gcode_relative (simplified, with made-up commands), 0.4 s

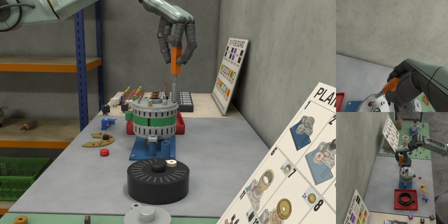R 651 -204 256, 0 1 -100, 55 -83 0, 21, tips 19 35 148, 31 76 150, 8 74 149, -14 50 69. Base. Camera 238 -950 323, 45 86 -25, 89 -46 2

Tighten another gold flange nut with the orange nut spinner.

G91 G1 X0.0 Y-0.2 Z0.3 A-0.3 B-0.2 C-23.6 S25.3
M100 (thumb) -0.3 -4.9 0.7
M100 (index) 0.3 4.5 0.6
M100 (middle) 0.0 3.9 0.6
